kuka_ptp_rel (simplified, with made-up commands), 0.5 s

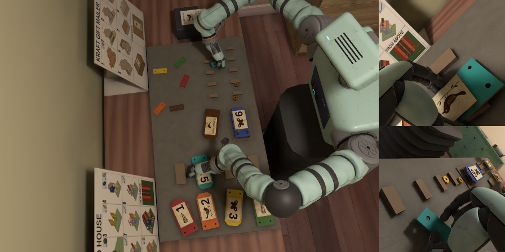R joints 40 76 -32 102 146 -98 -52, 415 -304 33, -1 1 -100, -32 95 1, 11, tips 15 22 91, 15 55 91, 5 37 54. L joints 120 50 -129 114 -150 57 -75, 540 157 27, 2 0 -100, -99 -11 -2, 57, tips 13 -3 105, 18 -73 105, 3 -73 105. Torso joints 193. Base. Camera 561 431 1248, 1 -36 -93, -99 11 -5

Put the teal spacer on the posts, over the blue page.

R: PTP_REL {A1 7.09, A2 -3.26, A3 -2.62, A4 13.14, A5 -8.54, A6 9.44, A7 18.74}
R: GRIP(0.0)
L: PTP_REL {A1 0.26, A2 -0.12, A3 -0.09, A4 -0.21, A5 1.19, A6 -0.28, A7 -0.78}
L: GRIP(41.5)
L: SET_thumb({thumb_x 0.1, thumb_y -5.2, thumb_z -0.1})
L: SET_index({index_x 0.0, index_y 3.1, index_z 0.0})
L: SET_middle({middle_x 0.0, middle_y 0.2, middle_z 0.2})
